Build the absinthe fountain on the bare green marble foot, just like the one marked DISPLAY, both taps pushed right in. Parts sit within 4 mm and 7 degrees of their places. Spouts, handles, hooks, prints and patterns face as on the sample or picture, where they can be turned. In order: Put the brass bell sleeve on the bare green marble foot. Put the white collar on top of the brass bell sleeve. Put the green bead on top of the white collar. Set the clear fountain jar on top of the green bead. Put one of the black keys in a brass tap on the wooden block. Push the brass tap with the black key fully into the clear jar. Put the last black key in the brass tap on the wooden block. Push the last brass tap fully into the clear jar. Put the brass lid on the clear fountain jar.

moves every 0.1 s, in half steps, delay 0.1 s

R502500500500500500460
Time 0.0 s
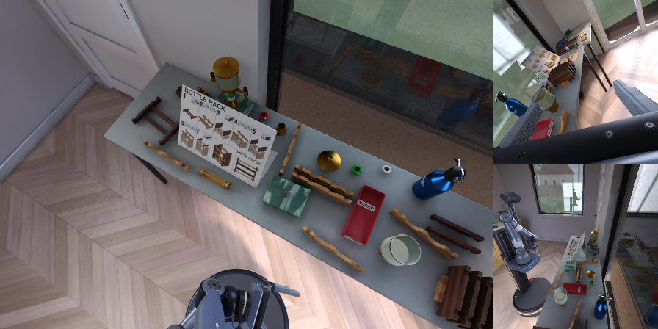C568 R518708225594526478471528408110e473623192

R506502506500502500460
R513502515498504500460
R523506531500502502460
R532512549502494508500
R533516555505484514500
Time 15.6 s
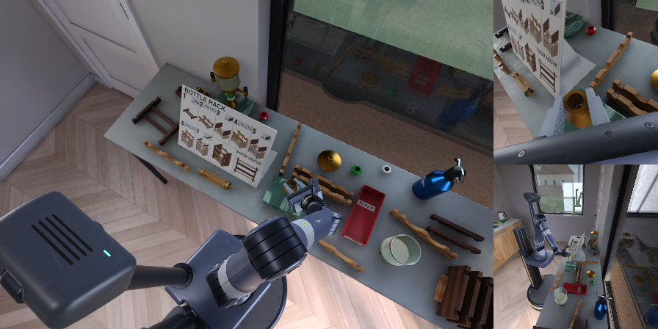C568 R525736329464561571589500545032e504630263

R500534498
R500540498
R500550498
R502558498
R502562496
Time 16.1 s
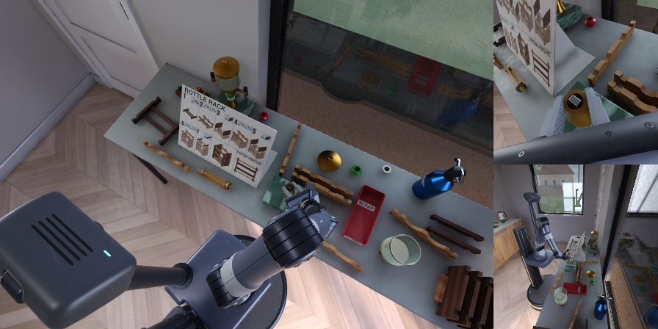C568 R525748329464561570589500545032e514636269

R502558496
R502550496
R502536496
R502522496
R502510496
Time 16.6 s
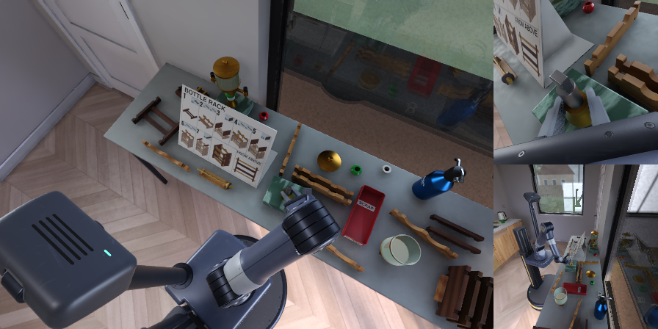C568 R525760329464561570589500545032e524644274

hold
hold
R502500498498500498520
hold
R502498498500500500500
hold
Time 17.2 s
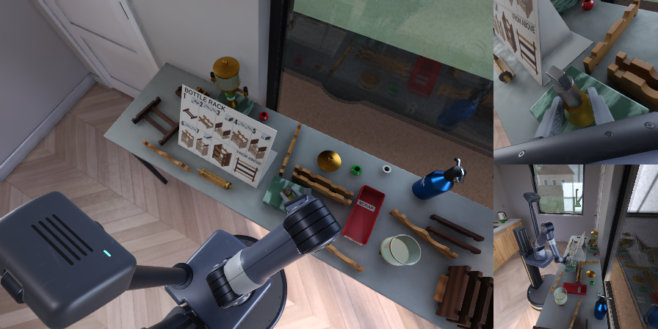C568 R525761329465562570589500545047e524644274

hold
hold
R502494494
R505484486
R513472475
R522458463
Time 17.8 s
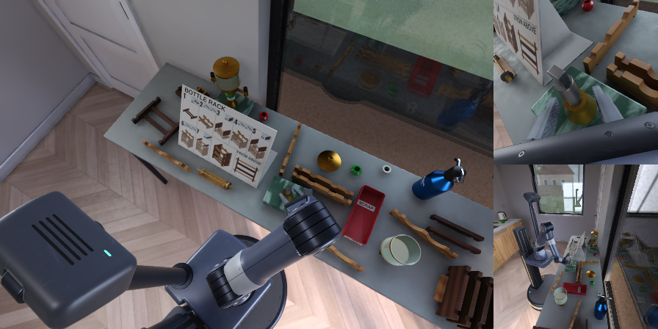C568 R526758327465562570589500545052e523642271

R541456468500506500504
R560468489500514500500
R579480510500520500500
R595488524498524500500
R605492529498528498500
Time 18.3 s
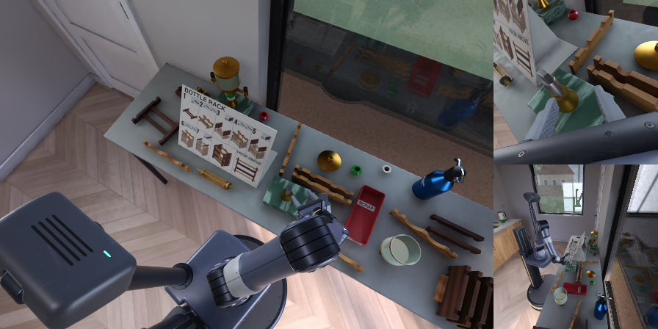C568 R542750324473562574594500534056e522639265

R608492531498530498500
R610492531498530498500
R610492531498530500500
R608494531498530500500
R610498533498532498500
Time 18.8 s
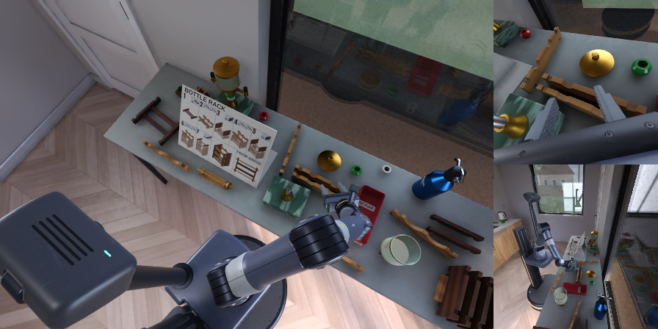C568 R572748332494564577600501508056e528645267

R610502533498532498500
R608508533498532500500
R606514533498532500500
R602518535498530498500
R600526537498530498500
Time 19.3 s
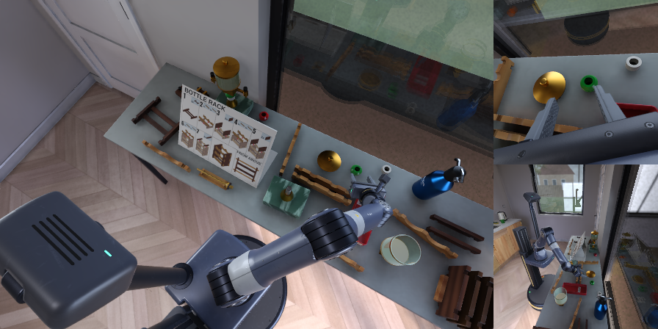C568 R602750341515566574598501479056e537655273

R600534537498532498500
R596540538498532500500
R590544538498530500500
R582550536500526500500
R570554533500520498500
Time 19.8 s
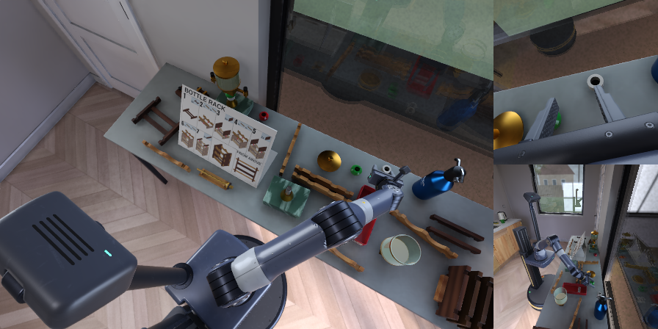C568 R628760352535567566588500453056e547675282

R549550528500514498500
R523538519
R508524510
hold
hold
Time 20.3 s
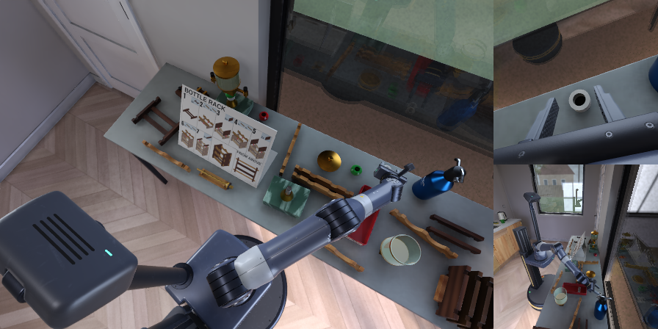C568 R638771357540567563584500446056e550687286

hold
hold
hold
R496498498
hold
hold
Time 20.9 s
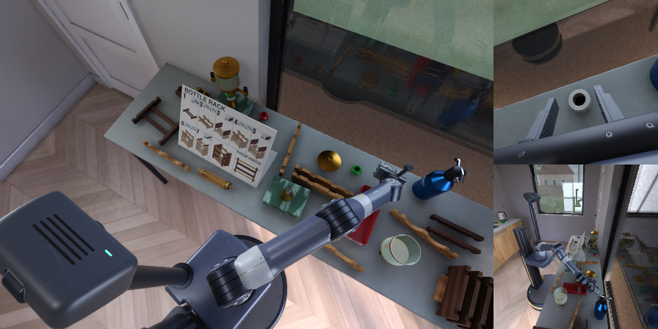C568 R637771357540567563584500446056e550687286

hold
R500506502500502500500
R504514506
R506526510
R508534510
R506530508
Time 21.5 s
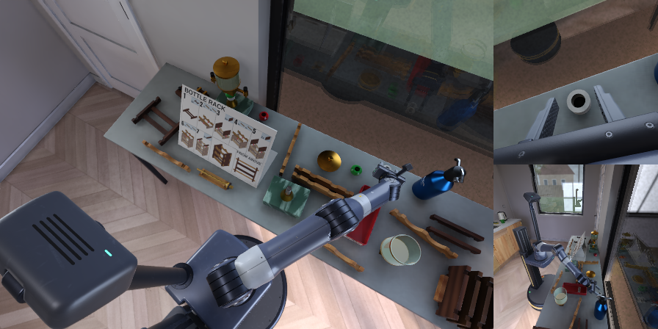C568 R639777359541567562584500445056e551693287

R502518506500500500500
hold
hold
R498500498
R500500498500500500460
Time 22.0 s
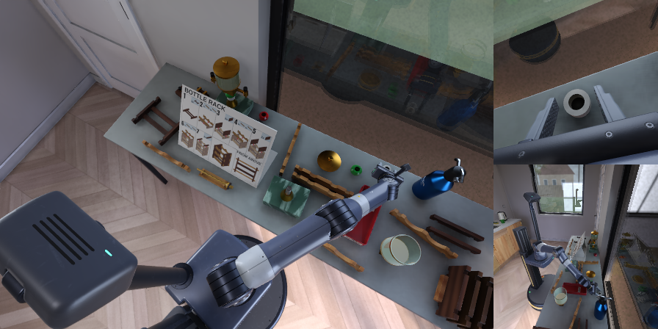C568 R639779360541567562584500445056e552696288

R500500498500500500460
R498498498500500500460
R498498500500500500460
R500498500500500500490
R498498498500500500490
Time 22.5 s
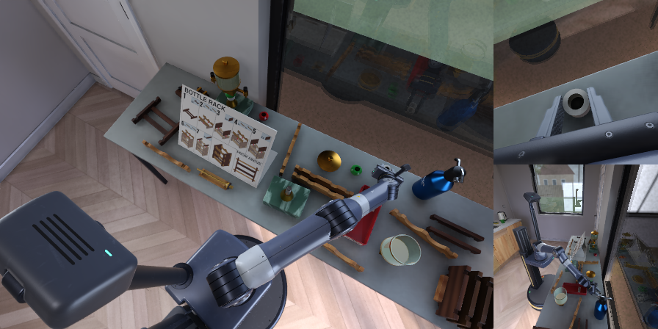C568 R639779360541567562584500445036e552697288

R498498498500500500490
hold
hold
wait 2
R498484498
R496470498
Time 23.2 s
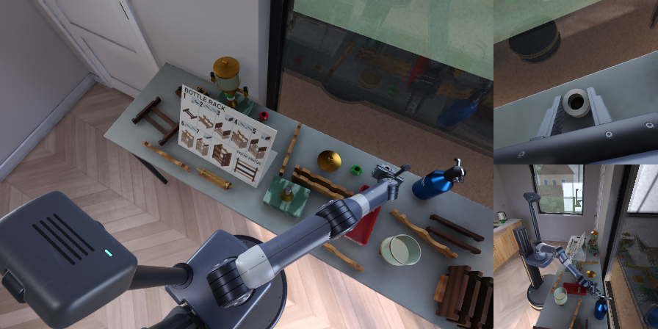C568 R639778360541567562584500445036e552696288

R484450495500496500500
R468440491500490500500
R443438485500480500500
R419444480500472500500
R407448476500468500500
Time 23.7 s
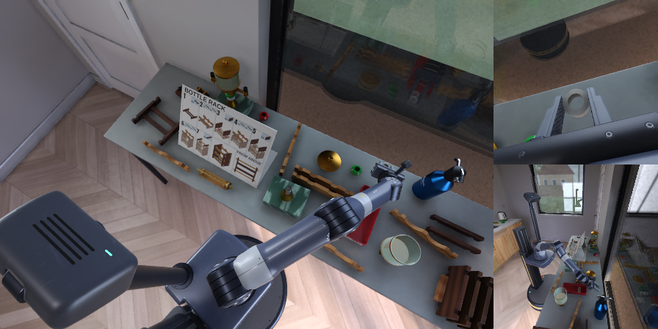C568 R627764357532567567590500457036e547677284

R405450474500468502500
R405450472500468502500
R405450470500468500500
R402452468500466500500
R400454467500466502500
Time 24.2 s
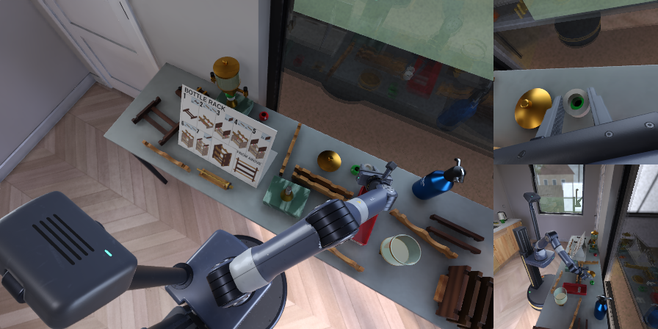C568 R602751350512567573599499485036e537657277

R400458463500466502500
R402460456500466502500
R404466454500466500500
R402470450500466500500
R404472448500466502500
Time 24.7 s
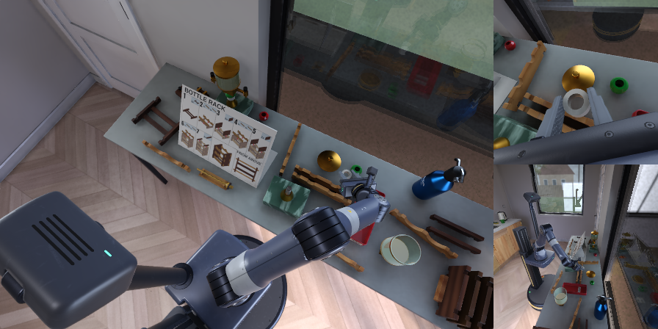C568 R575741339489567573599499516036e526644269

R405474444500466502500
R405480442500466500500
R405482440500466500500
R405482440498466502500
R407484442498468502500
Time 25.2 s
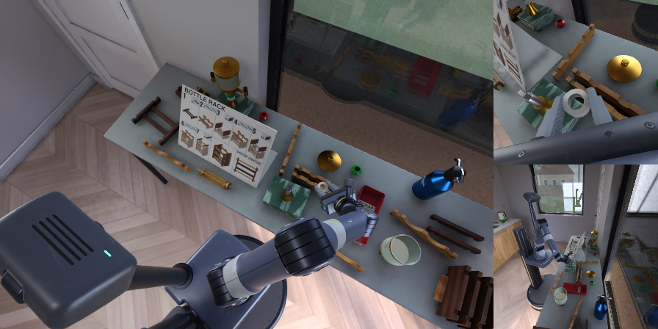C568 R549735324467567566589500545036e515635262

R416490454500472502500
R425496469500476500500
R448504490498486500500
R470508505498494500500
R488506507
